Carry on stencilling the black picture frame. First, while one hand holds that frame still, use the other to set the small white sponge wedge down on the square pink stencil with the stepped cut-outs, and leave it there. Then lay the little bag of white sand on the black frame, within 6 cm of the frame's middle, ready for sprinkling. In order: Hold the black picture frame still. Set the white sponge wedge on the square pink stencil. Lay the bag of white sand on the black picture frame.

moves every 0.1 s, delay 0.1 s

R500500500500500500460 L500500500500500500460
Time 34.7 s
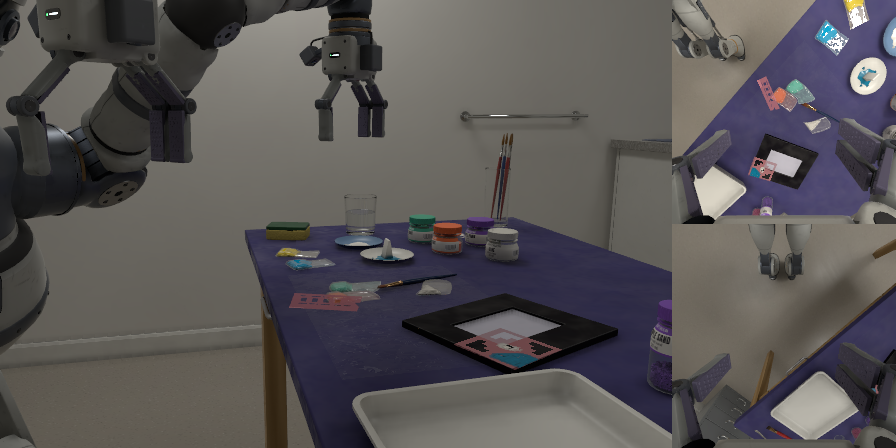C511 R450512376500600500554500584120e403474332 L504511477500600500554500584120e461471427

R504503504502501498460 L503504498500498500460
R511508510504502496460 L508509496500494500460
R521514517507503493500 L515516493500489500500
R529520523510505490500 L521521490500485500460
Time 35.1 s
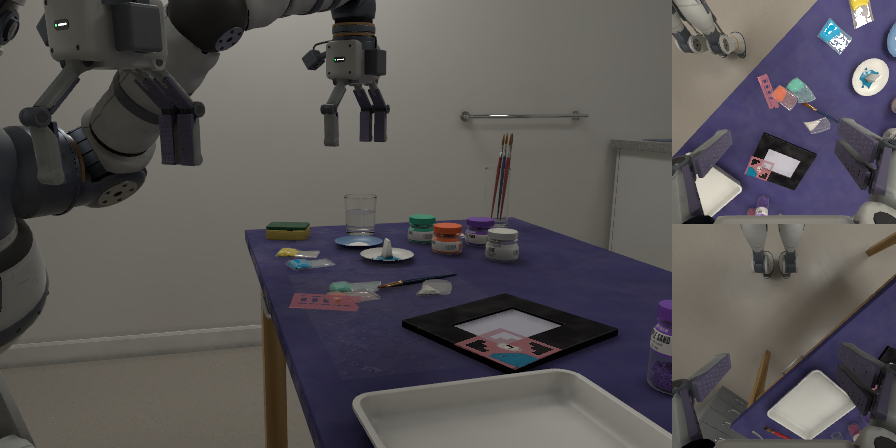C511 R455515380505600505556493583109e405476332 L507514475500600500547500588103e463473427

R533524528512506488460 L524526488500482500465
R535524530513506487460 L525526488500482500500e515522496
R536524531514506487460 L526527488500481499500
R536524530514506486460 L526527488500481499500
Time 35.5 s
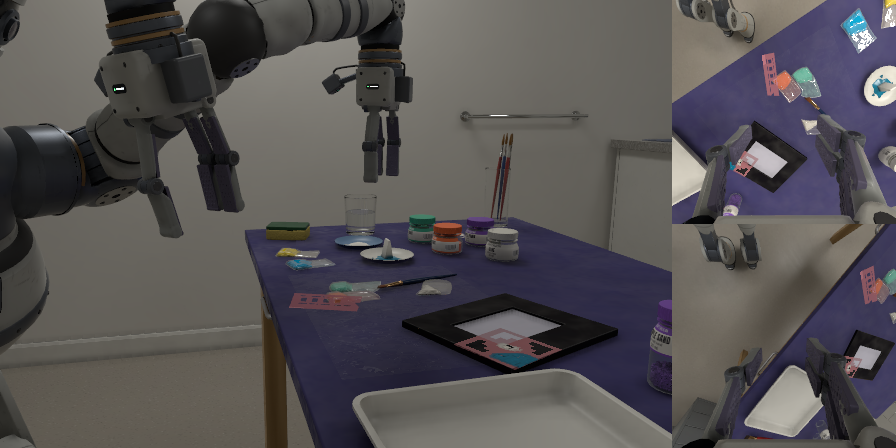C511 R469525392522595520560471575035e410482332 L517525470499600500523500597069e469482425

R536525530514506486465 L526528487500481499500
R535524530514507486500 L526527487500481499500
R536524530514507487500 L526527487499481499500
R535524530513506487500 L526527488499481499500e512521504
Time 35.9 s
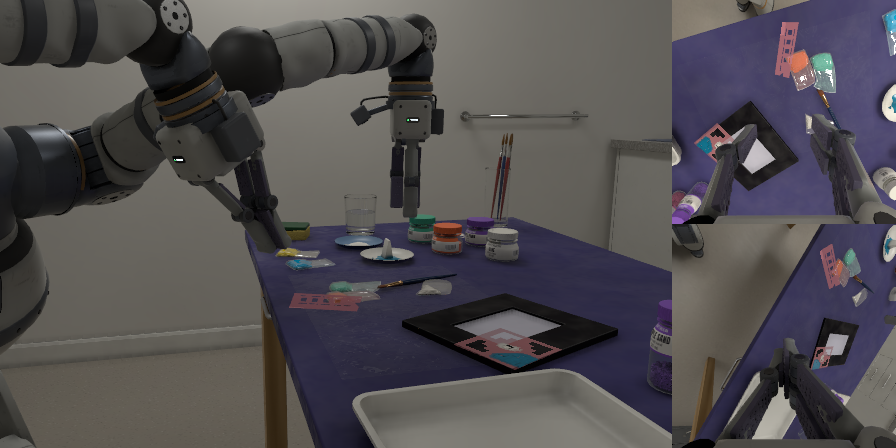C511 R483535404541585533559447561000e415490334 L528536465499600500496500600068e474490425

R536524530513506486500 L526527488500481499500e512523504
R535524530514507486500 L526527488500482499500
R535524530514507486500 L526527487500482499500
R535524529514506486500 L526528488499481499500
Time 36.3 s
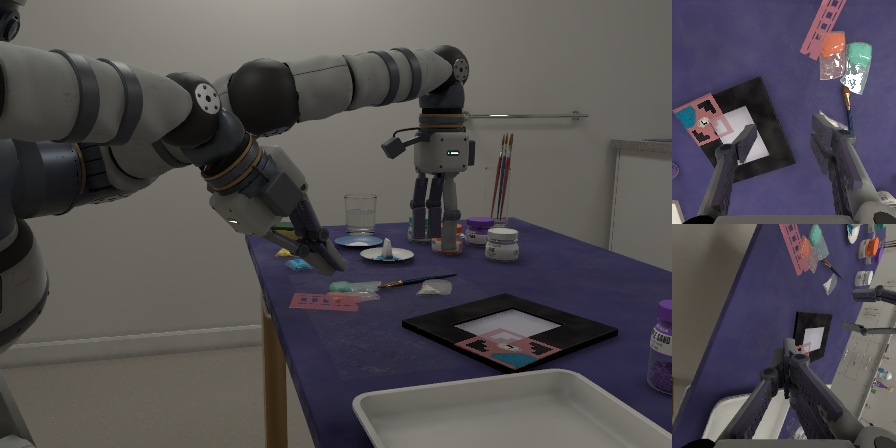C511 R498545416559569542552428545000e422499339 L538547460499600501470499595068e479498428

R534523528513506487500 L525526488499481499500
R532521527512506487500 L524524489500483499500
R526518523510505489500 L520520490500486499500
R519513517508504492500 L515515493500490499500
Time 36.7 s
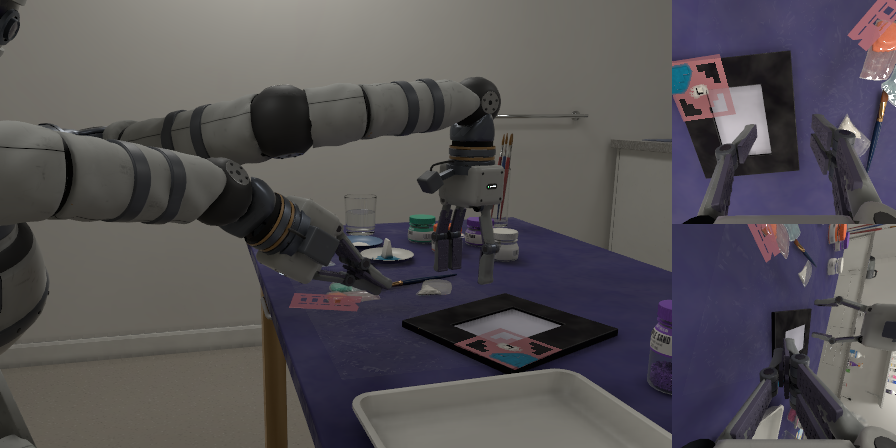C511 R511554426572551547542414529000e427513348 L547557455499600501448499585068e483505435

R511507509505502495500 L509508496499494499500
hold
hold
R500500500 L500499500500500499500
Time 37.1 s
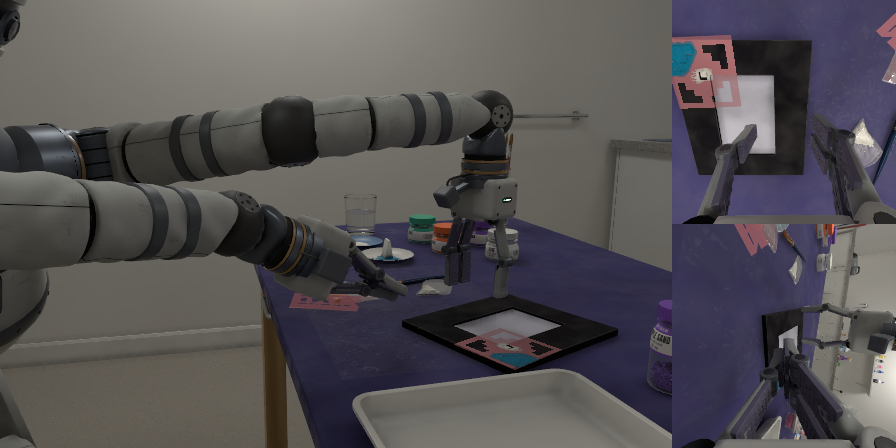C511 R514555429575546548539411524000e428518350 L549560454499600500443500582068e484506437

hold
hold
L500501500
L497509502
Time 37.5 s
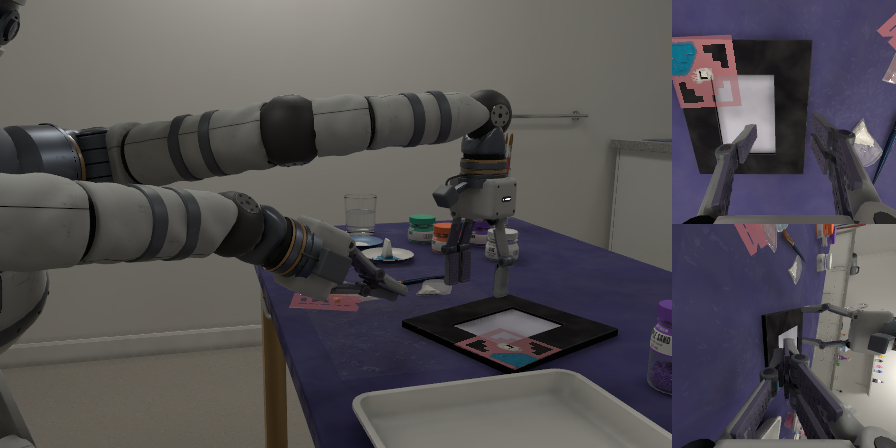C511 R514555429575546548539411524000e428518350 L549560454500600500443500582068e484506436

L494518504500501500500
L494521505e500512491
L496518503
L498514501
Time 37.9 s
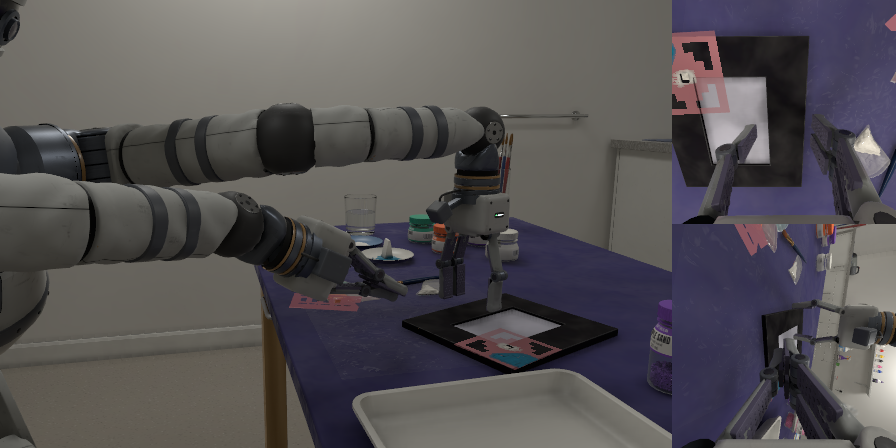C511 R514555429575546548539411524000e428518350 L547567455500600500444500583068e484510433

L500511500
L500507500
hold
hold
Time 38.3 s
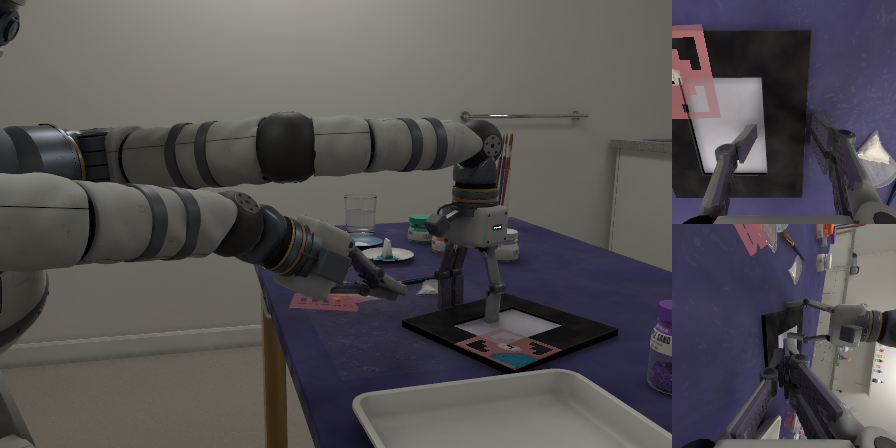C511 R514555429575546548539411524000e428518350 L547569455500600500444501583068e484511433

hold
L500500500501500501460
L500498500501500501460
L500498500501500500460
L500498500
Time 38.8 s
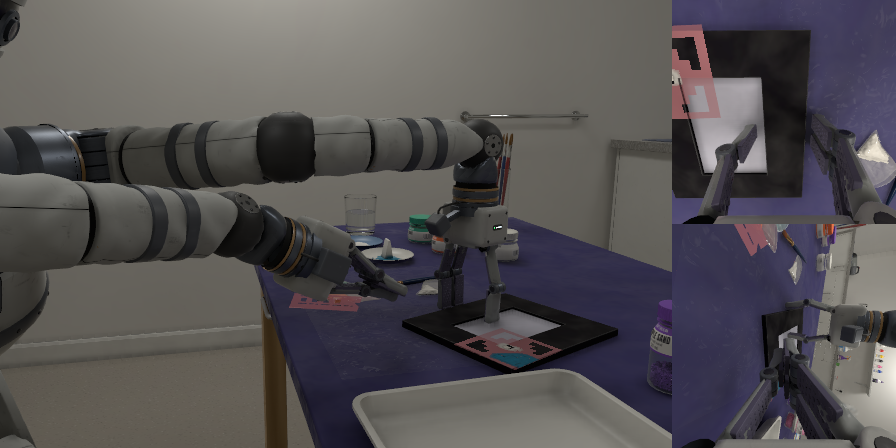C511 R514555429575546548539411524000e428518350 L547569455500600500444500583068e484511433

L500499500500500500500
L500499500500500500460
L500495500500500500490
L500490500500500500490
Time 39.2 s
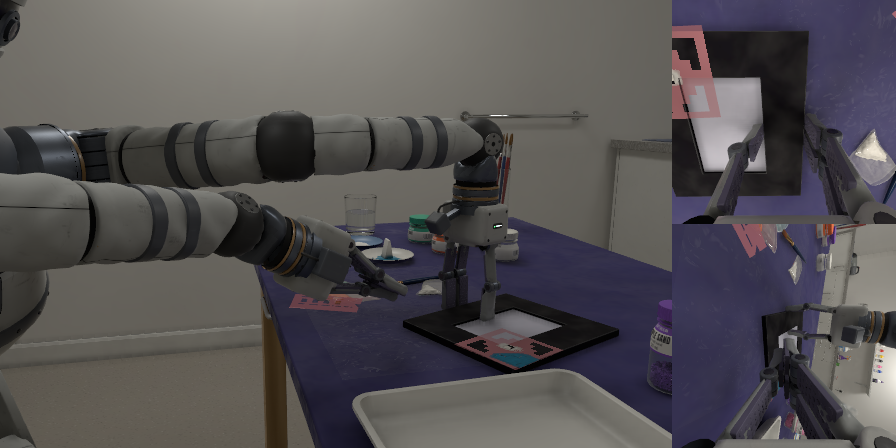C511 R514555429575546548539411524000e428518350 L547569455500600501444500583050e483511432

L498485498499498500490
R500500500 L494485496499496500500
L490489493500494500500
L486494491500492500500
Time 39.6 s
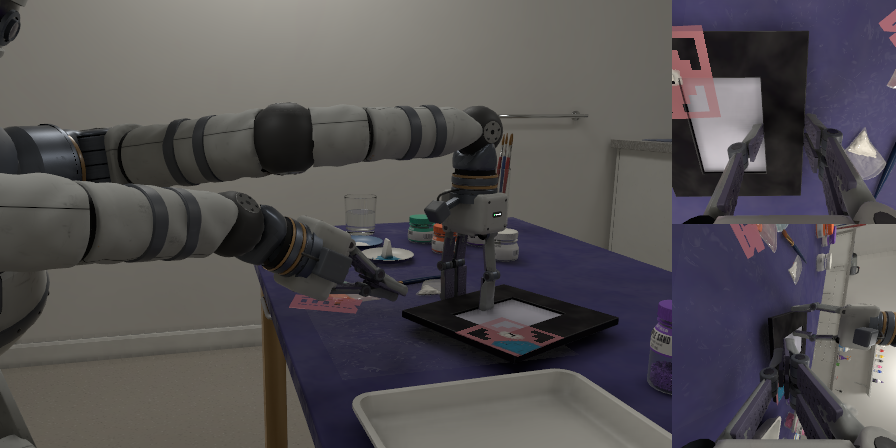C511 R514555429575546548539411524000e428518350 L546563454500600500441500581050e482507430

L485499490500491500500
L485500490500491500500e490501480
L488504491500492500500e493506484
L491507493499494500500e495505489
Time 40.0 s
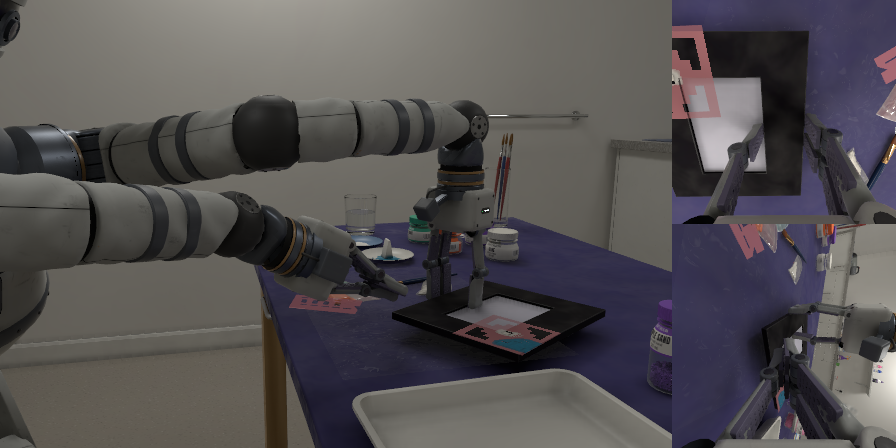C511 R514555429575546548539411524000e428518350 L540563450500600501431500572050e478508421

L495510497
L498510499
L500509499500500500500
L500507499
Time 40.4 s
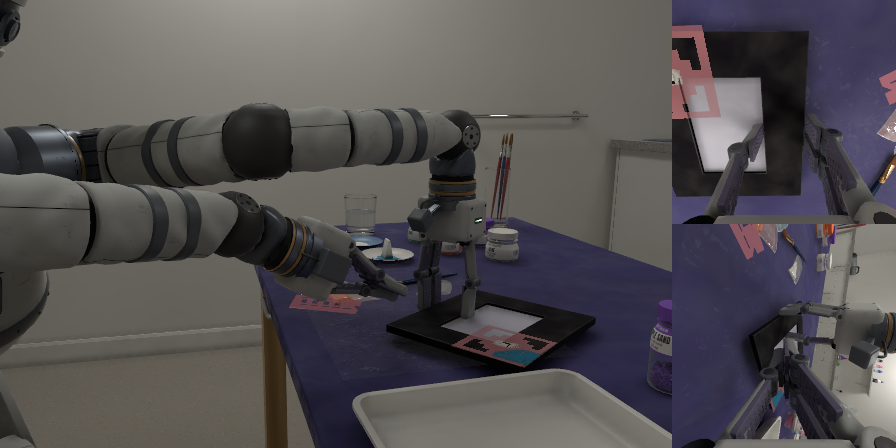C511 R514555429575546548539411524000e428518350 L538567449500600500428500570050e477510420

L500504500
hold
hold
hold
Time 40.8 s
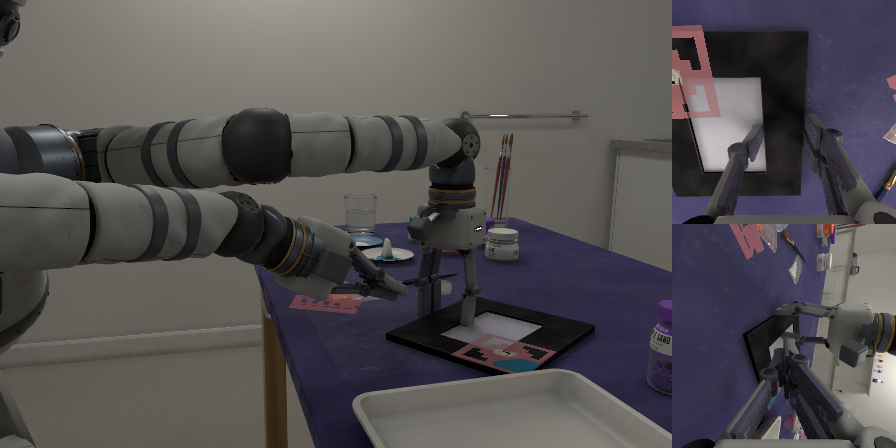C511 R514555429575546548539411524000e428518350 L538569449500600501428500570050e477510420

hold
hold
hold
hold
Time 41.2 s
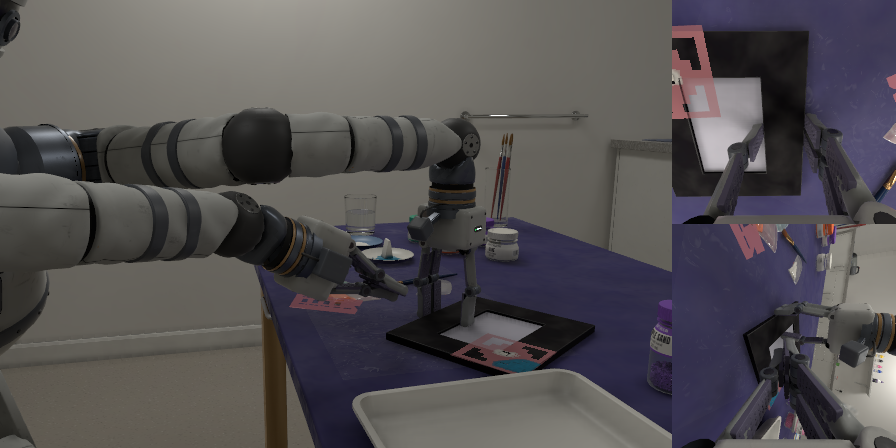C511 R514555429575546548539411524000e428518350 L538569449500600501428500570050e477510420

L500499500499500500516
L500500500
L500500500500500500500
hold
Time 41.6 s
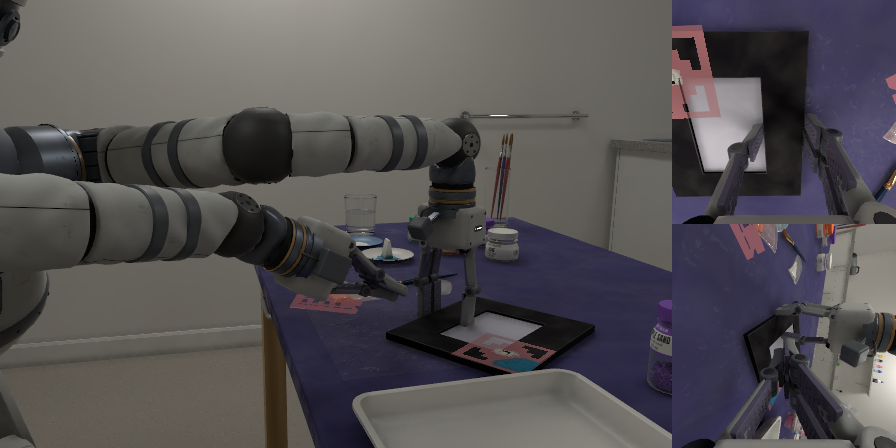C511 R514555429575546548539411524000e428518350 L538569449500600500428500570052e477510420

hold
hold
hold
L500493500
L500481500500500500480
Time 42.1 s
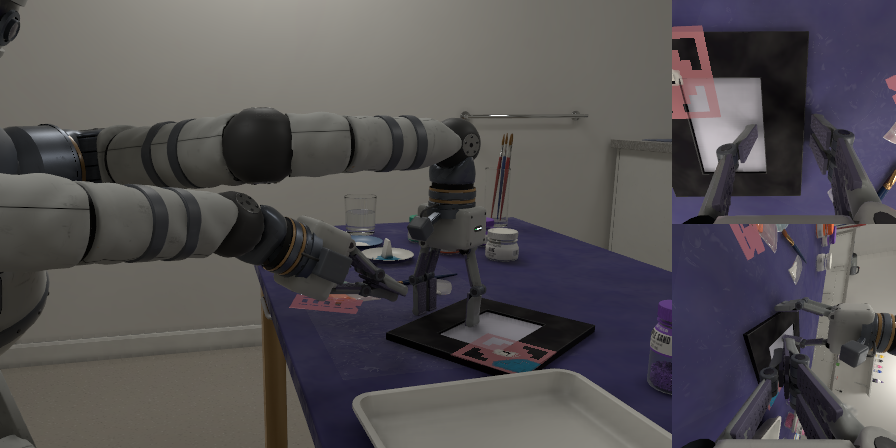C511 R514555429575546548539411524000e428518350 L538569449500600500428500570067e477510420

L499467505501501499500
L497458513502502497500e498481502
R503505503 L493462528503504494500
R506513507 L489477543506507491500
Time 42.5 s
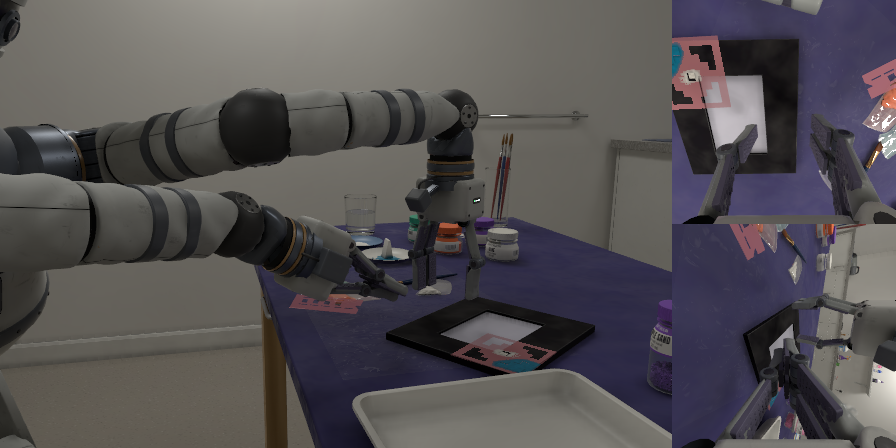C511 R514555429575546548539411524000e428519351 L537555453503600502430501571061e475502420

R509520510 L487492554508508489500
R510522510 L486498557508509488500e498497498
R508519507 L486500558509509488500e502499503
R504514504 L486501558509509488500e505499508
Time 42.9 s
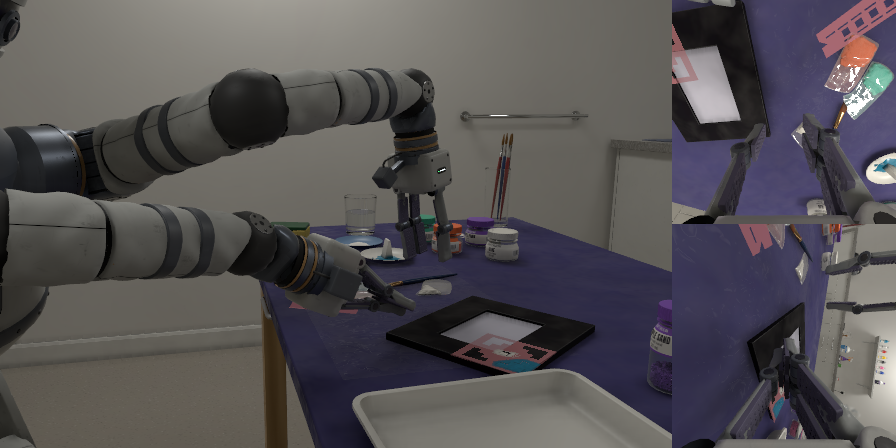C511 R518563432575546548539411524000e429524358 L532551474520597509439505579046e475499420

R501511502 L486501559509509488500
R500510501 L486500559509509487500
R500507500 L485500559509509487500e511493526
L485501557509508488500e512495530
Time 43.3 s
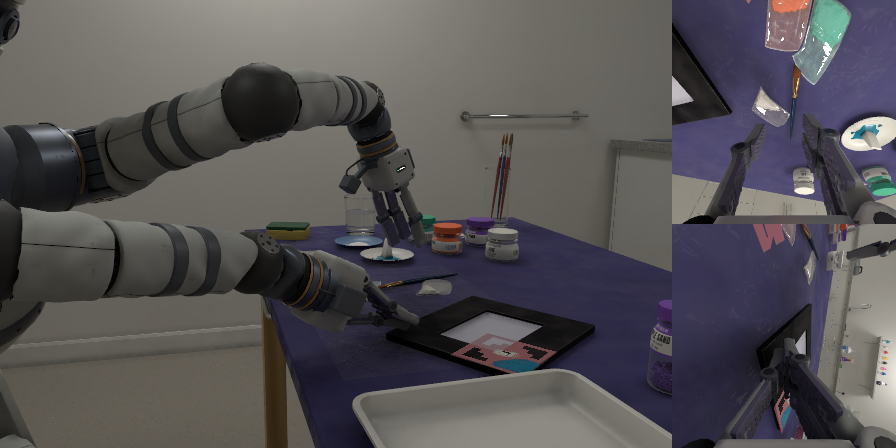C511 R518568433575546548539411524000e429527359 L527551498539591516451506587046e478496428

L485501558509508487500e513495538
L486500557509509487500e512495544
L486500556509509488500e511498549
L486500554509508488500e509502551
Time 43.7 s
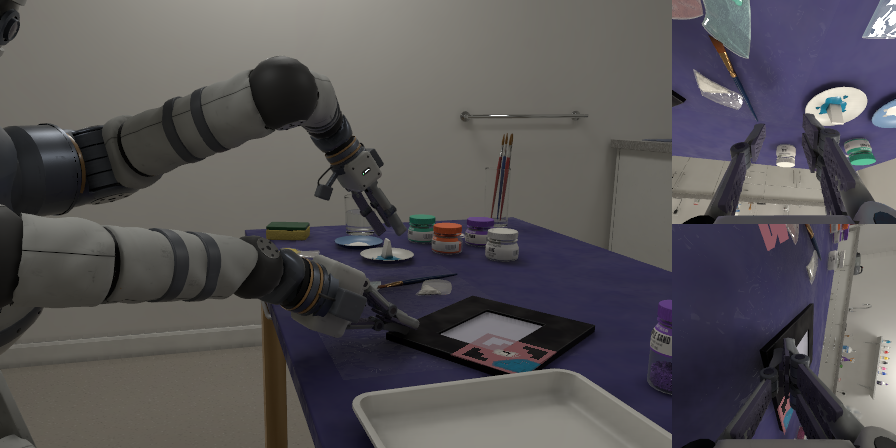C511 R518568433575546548539411524000e429527359 L522551521557580519464504593046e483494446

L488500545507506490500
L491500533505505492500
L496500519503503495500
L498500509
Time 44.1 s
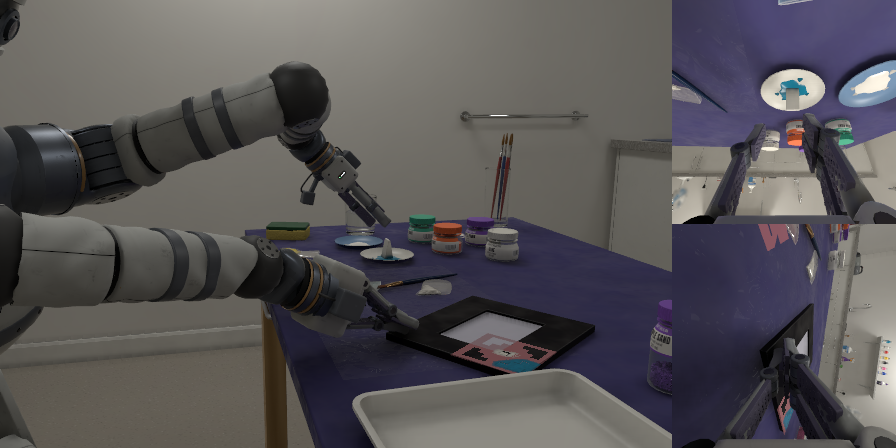C511 R518568433575546548539411524000e429527359 L518551537569570519473501596046e485495461

hold
hold
L500502500
R500501500 L503509501500499500500
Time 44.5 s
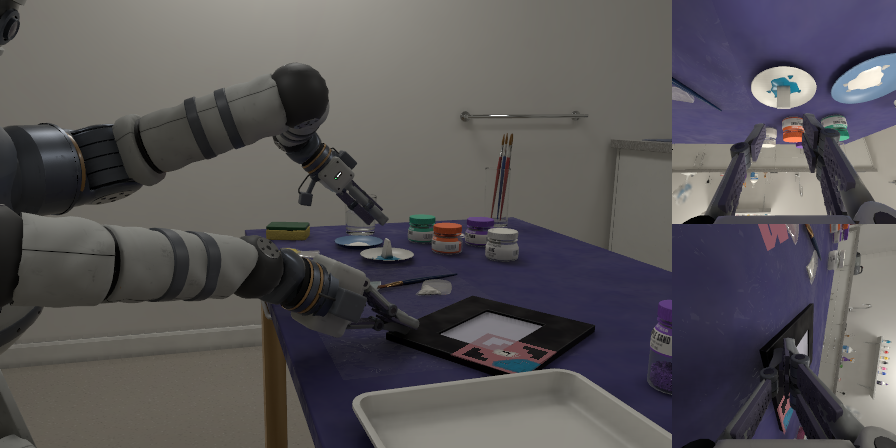C511 R518568433575546548539411524000e429527359 L518551538569569519473500596046e485495462

L506516501500498500500
R500502500 L507518502501498500500
L507518502
L506518502500499500500
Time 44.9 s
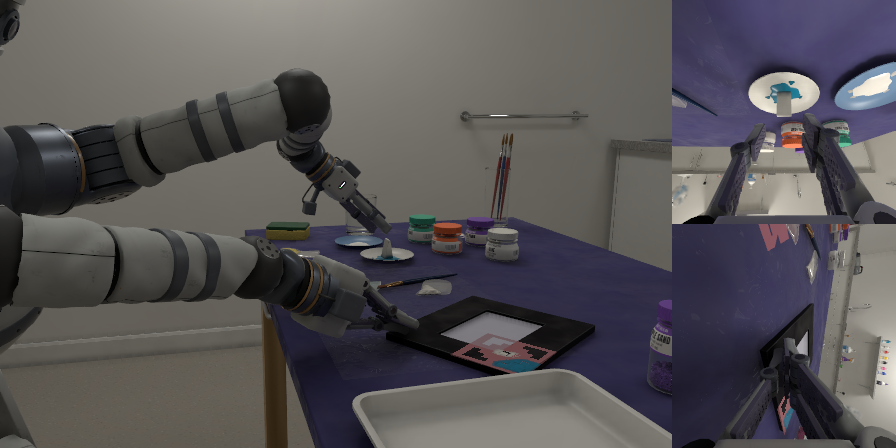C511 R518568433575545548538411524000e429527359 L520557539569569521471499596046e486498462

L506517502
L506515502
L505514501
L503509501
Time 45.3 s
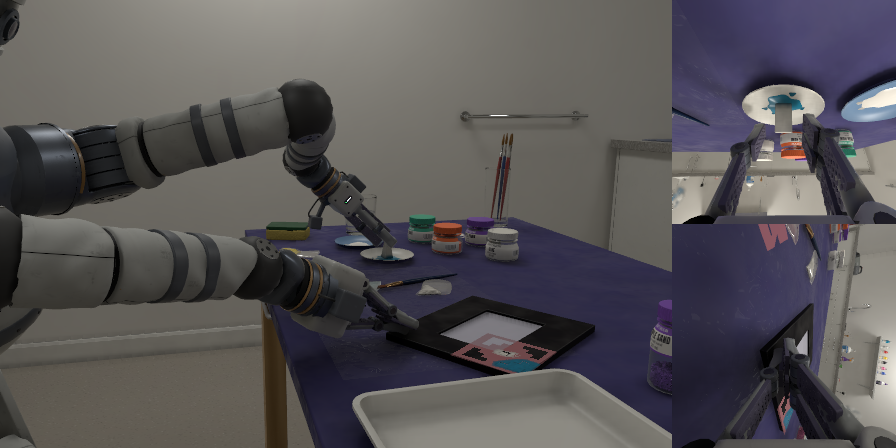C511 R518568433575545548538411524000e429527359 L523564540569569521471500596046e487502464

hold
hold
L500500500500500500469
L500500500
hold
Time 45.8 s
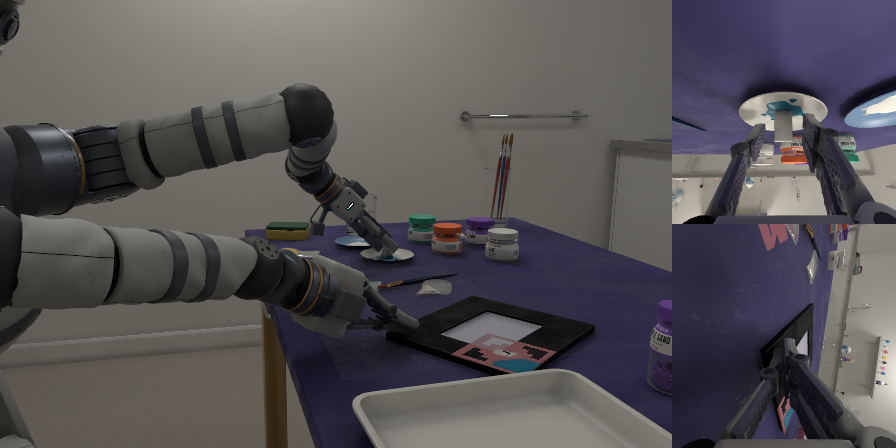C511 R518568433575545548538411524000e429527359 L523565540569569522470500596046e487502464

hold
hold
hold
L500500500500500500497
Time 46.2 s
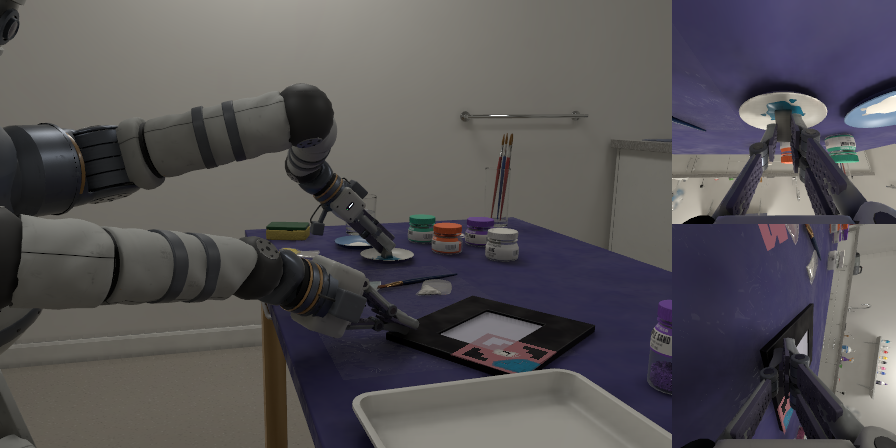C511 R518568433575545548538411524000e429527359 L523565540569569522470500596016e487502464

hold
hold
hold
L501488499
L502477495500502500500
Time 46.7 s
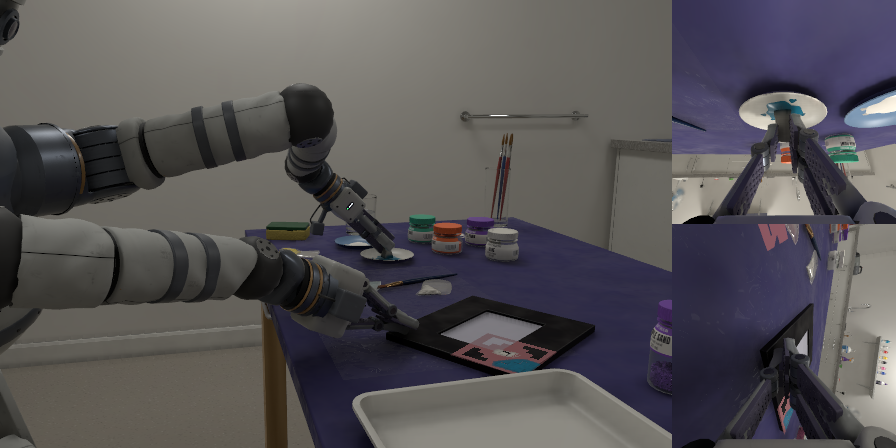C511 R518568433575545548538411524000e429527359 L523564540569569521470500596013e487501464

L504470483500507501500e497486486
L508472469500512501500e497488481
L511482458500516500500e497490479
L512494453500519500500e498495480
